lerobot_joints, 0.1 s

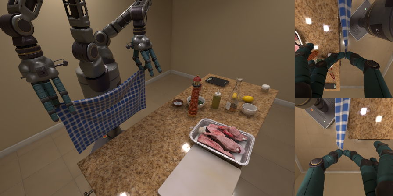R joints 108 -20 4 137 9 44 -64, -28 -571 1306, 0 0 -100, 71 -70 0, 0, tips 0 -20 232, 37 125 232, 0 9 234, -37 125 232. L joints 6 53 71 121 -60 78 54, 399 -141 1306, 1 1 -100, -72 70 0, 0, tips 0 21 231, 37 -124 232, 0 -6 232, -37 -136 228. Torso joints 324. Camera 466 -1155 1679, -4 84 -53, 100 1 -6
{"right_j1.pos": 107.8, "right_j2.pos": -20.2, "right_j3.pos": 4.2, "right_j4.pos": 136.9, "right_j5.pos": 9.1, "right_j6.pos": 43.9, "right_j7.pos": -64.3, "right_grip.pos": 0, "right_thumb_x.pos": 0.0, "right_thumb_y.pos": -19.5, "right_thumb_z.pos": 231.9, "right_index_x.pos": 36.8, "right_index_y.pos": 124.5, "right_index_z.pos": 232.1, "right_middle_x.pos": 0.0, "right_middle_y.pos": 8.7, "right_middle_z.pos": 234.2, "right_ring_x.pos": -36.8, "right_ring_y.pos": 124.7, "right_ring_z.pos": 232.4, "left_j1.pos": 6.5, "left_j2.pos": 52.8, "left_j3.pos": 71.3, "left_j4.pos": 120.8, "left_j5.pos": -59.8, "left_j6.pos": 78.4, "left_j7.pos": 54.5, "left_grip.pos": 0, "left_thumb_x.pos": 0.0, "left_thumb_y.pos": 21.0, "left_thumb_z.pos": 230.9, "left_index_x.pos": 36.8, "left_index_y.pos": -124.0, "left_index_z.pos": 231.9, "left_middle_x.pos": 0.0, "left_middle_y.pos": -6.5, "left_middle_z.pos": 232.2, "left_ring_x.pos": -36.8, "left_ring_y.pos": -136.4, "left_ring_z.pos": 227.8, "t1.pos": 324.1}

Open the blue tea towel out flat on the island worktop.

{"right_j1.pos": 107.9, "right_j2.pos": -20.2, "right_j3.pos": 4.3, "right_j4.pos": 136.8, "right_j5.pos": 9.0, "right_j6.pos": 43.9, "right_j7.pos": -64.1, "right_grip.pos": 0, "right_thumb_x.pos": 0.0, "right_thumb_y.pos": -0.7, "right_thumb_z.pos": 224.1, "right_index_x.pos": 36.9, "right_index_y.pos": 125.0, "right_index_z.pos": 232.0, "right_middle_x.pos": 0.0, "right_middle_y.pos": -16.9, "right_middle_z.pos": 222.0, "right_ring_x.pos": -36.9, "right_ring_y.pos": 124.4, "right_ring_z.pos": 232.5, "left_j1.pos": 6.4, "left_j2.pos": 52.8, "left_j3.pos": 71.3, "left_j4.pos": 120.7, "left_j5.pos": -59.7, "left_j6.pos": 78.5, "left_j7.pos": 54.4, "left_grip.pos": 0, "left_thumb_x.pos": 0.0, "left_thumb_y.pos": 5.2, "left_thumb_z.pos": 224.6, "left_index_x.pos": 36.9, "left_index_y.pos": -124.0, "left_index_z.pos": 231.8, "left_middle_x.pos": 0.0, "left_middle_y.pos": 14.5, "left_middle_z.pos": 221.8, "left_ring_x.pos": -36.9, "left_ring_y.pos": -142.5, "left_ring_z.pos": 223.6, "t1.pos": 324.1}
